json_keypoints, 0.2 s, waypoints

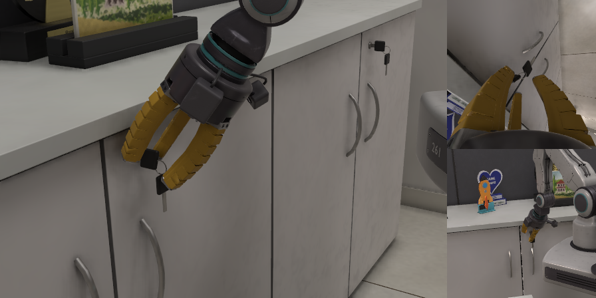R 447 -168 668, 53 -23 -81, -52 67 -53, 41. Camera 509 522 930, -20 -92 -34, -98 22 -2
{"arm": {"points": [382.6, -139.9, 765.6, 462.7, -188.0, 684.3, 430.7, -147.4, 651.7]}}

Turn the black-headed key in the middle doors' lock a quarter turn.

{"arm": {"points": [385.2, -138.0, 773.6, 465.5, -184.4, 691.8, 433.8, -145.4, 660.2]}}
